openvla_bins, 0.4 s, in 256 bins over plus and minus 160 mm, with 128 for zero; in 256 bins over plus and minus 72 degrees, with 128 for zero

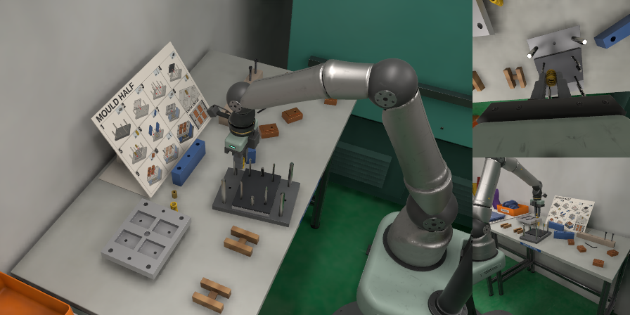R 14 10 1337, 0 69 72, 43 -65 63, 19. Base. Camera 1991, 0 -70 -72

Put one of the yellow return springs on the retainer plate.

150 180 133 128 128 128 0 128 128 128
